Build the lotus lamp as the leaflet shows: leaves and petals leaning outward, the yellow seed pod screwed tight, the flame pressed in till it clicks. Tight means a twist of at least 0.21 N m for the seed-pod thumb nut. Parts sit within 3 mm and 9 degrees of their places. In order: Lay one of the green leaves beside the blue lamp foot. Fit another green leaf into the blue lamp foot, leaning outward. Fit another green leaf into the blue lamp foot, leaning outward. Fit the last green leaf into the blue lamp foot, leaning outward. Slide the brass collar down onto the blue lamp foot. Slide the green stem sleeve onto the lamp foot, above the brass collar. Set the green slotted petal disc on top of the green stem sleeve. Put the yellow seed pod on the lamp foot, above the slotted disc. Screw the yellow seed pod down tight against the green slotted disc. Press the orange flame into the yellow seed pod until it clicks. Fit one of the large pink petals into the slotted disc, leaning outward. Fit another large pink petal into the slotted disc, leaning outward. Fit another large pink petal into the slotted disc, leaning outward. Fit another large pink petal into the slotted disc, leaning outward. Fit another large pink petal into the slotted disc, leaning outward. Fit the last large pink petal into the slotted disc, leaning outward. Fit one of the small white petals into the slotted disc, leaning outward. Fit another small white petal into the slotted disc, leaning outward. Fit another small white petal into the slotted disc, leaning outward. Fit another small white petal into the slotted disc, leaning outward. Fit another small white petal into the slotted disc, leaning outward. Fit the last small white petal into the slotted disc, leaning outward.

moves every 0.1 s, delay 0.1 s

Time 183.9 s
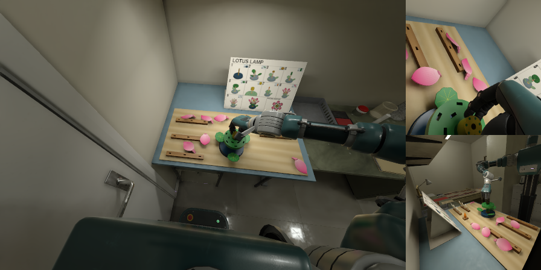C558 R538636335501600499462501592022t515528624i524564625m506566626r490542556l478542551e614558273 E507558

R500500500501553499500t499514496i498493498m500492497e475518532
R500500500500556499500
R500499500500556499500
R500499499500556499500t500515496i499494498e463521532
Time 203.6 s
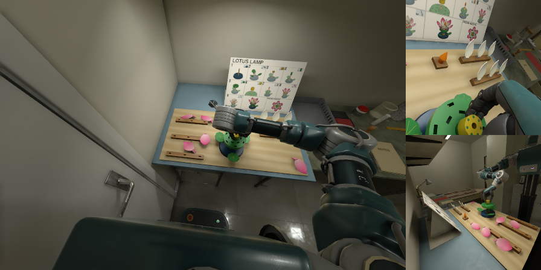C558 R538637335500600499589501545022t511529624i523565625m506566625r489543556l478541551e590581293 E507558

hold
R500503497499502500500t514530488
hold
R500503497499503500500e499498502
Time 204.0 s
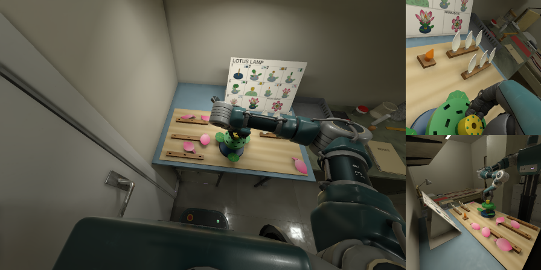C558 R538637335500600499595500531022t511529624i523565625m506566625r489543556l478541551e588580295 E507558

R500503498499510499500e496494506
R500503498499516499500e491490510
R500503498499513499500t515530488i498486495
hold
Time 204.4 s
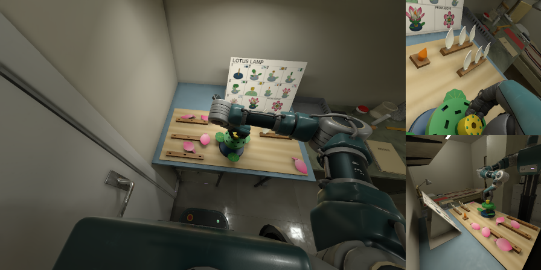C558 R538637335500600499598500520022t511529624i524565625m506566625r489543556l478541551e587577298 E507558

hold
hold
Rt509516496i498493498m500492498
Rt499500500i499500500m500499500
